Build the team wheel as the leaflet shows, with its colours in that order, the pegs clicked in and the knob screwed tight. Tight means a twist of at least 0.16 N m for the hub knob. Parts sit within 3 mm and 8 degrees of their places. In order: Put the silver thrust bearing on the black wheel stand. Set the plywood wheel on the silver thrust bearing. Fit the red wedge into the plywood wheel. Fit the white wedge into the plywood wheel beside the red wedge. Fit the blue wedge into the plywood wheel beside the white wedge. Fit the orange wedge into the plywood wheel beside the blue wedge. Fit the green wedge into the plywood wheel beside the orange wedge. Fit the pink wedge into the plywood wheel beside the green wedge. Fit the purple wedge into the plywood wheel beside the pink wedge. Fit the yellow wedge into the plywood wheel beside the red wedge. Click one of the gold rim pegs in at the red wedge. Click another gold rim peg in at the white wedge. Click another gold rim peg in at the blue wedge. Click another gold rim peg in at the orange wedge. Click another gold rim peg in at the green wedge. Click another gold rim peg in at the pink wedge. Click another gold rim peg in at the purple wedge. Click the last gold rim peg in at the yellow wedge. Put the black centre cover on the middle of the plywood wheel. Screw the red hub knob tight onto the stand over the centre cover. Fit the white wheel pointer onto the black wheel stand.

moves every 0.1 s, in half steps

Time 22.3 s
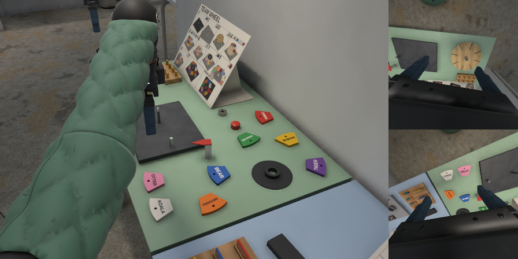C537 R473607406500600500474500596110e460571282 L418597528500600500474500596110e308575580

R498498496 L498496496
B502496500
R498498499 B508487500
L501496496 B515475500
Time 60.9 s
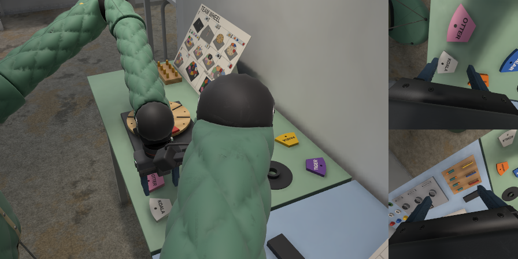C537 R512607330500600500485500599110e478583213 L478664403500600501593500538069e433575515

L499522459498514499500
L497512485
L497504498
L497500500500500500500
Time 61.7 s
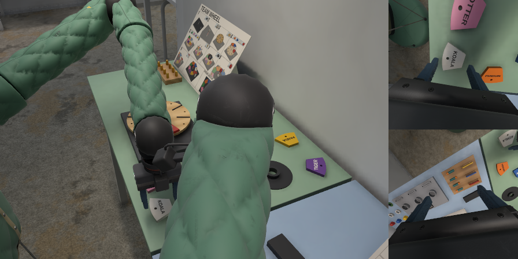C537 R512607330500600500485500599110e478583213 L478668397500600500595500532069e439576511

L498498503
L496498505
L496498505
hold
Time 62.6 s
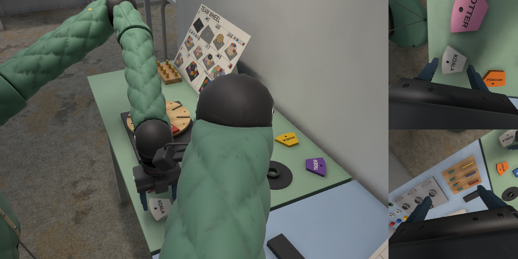C537 R512607330500600500485500599110e478583213 L477671398500600500595500532069e439579512

L498524503
L497512500
L497502500
hold
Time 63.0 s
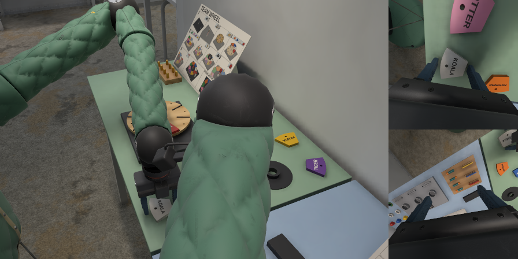C537 R512607330500600500485500599110e478583213 L477675398500600501595500533069e440581512

hold
L499498502498500499460
L499498502498500499460
L499498502500500500460
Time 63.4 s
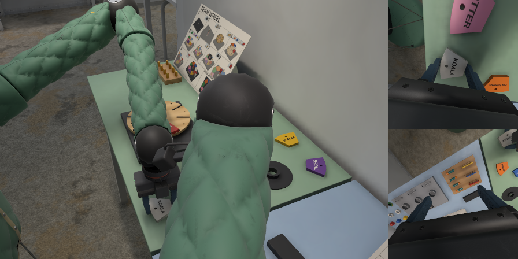C537 R512607330500600500485500599110e478583213 L477675398500600500595500533057e440581512

L497496500500500500460
L497494500500500500490
L497486500500498500490e501492496
L499472504500492500490
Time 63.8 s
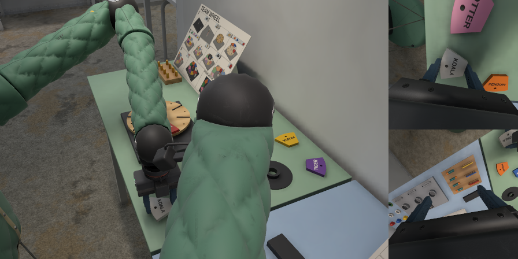C537 R512607330500600500485500599110e478583213 L477674398500600500594500534056e440580512

L501444521500468500500
L503422545500444500500
L507422570500428500500e428468548
L508442589500420500500e421476551
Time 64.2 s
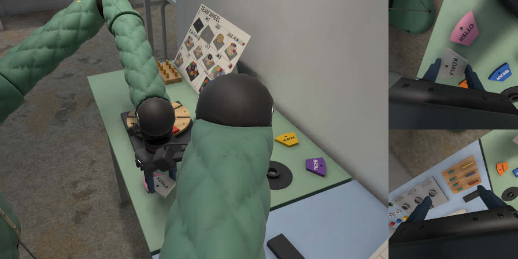C537 R511607330500600500485500599110e478583213 L478660409500600500573500569056e429573518

L510460598500416500500e421488551
L513472598500416500500e426496547
L513482598500414500500
L511486594502416501500
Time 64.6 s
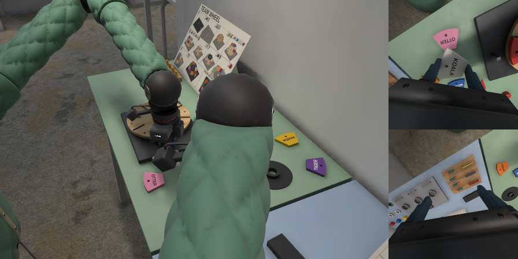C537 R512607330500600500485500599110e478583213 L481655429500600499519501598056e412571529

L510490593502418501500e442506534
L510492596501416498500e443506529
L511494598501414498500e444514530
L509494597500418500500e449516527
